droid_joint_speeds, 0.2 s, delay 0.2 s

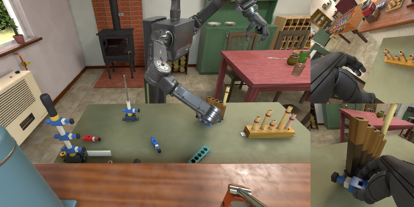R joints 74 60 -105 74 140 -67 -69, 441 -305 48, -44 17 -88, 36 93 0, 16, tips 12 25 104, 20 54 105, 6 54 105, -8 34 51, -17 34 46. L joints 138 8 -114 86 104 -69 73, 528 -45 429, 0 0 -100, -100 0 0, 45, tips 13 -11 104, 20 -68 105, 5 -68 105, -8 -34 56, -18 -33 50. Torso joints 740. Base. Camera 624 -1003 643, -49 66 -58, 81 58 -3

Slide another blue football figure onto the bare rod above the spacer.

[0.37, 0.54, 0.17, 0.69, -0.21, -0.25, 0.50, 0.99, 0.000, 0.000, 0.000, 0.000, 0.000, 0.000, 0.000, 0.000, 0.000, 0.000, 0.000, 0.000, 0.000, 0.000, 0.000, -0.01, 0.00, 0.00, -0.01, 0.00, 0.00, -0.01, 0.44, 0.000, 0.000, 0.000, 0.000, 0.000, 0.000, 0.000, 0.000, 0.000, 0.000, 0.000, 0.000, 0.000, 0.000, 0.000, 0.000, 0.000, 0.000, 0.00]
